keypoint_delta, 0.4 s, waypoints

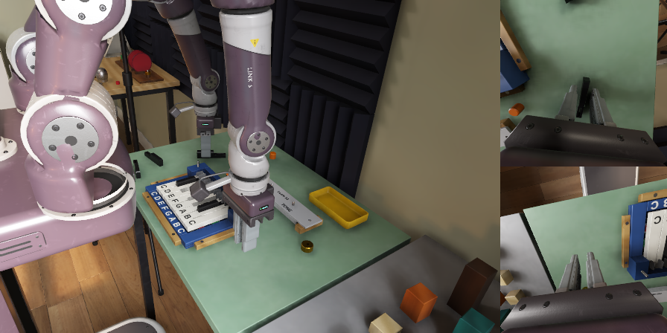R 12 462 515, 0 100 0, -55 0 84, 16. L -112 517 971, 0 100 0, -11 0 99, 26. Base. Camera 541, 2 50 86, 100 -5 0

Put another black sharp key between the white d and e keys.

R500500500 L500500500502499482498499518 B500500500
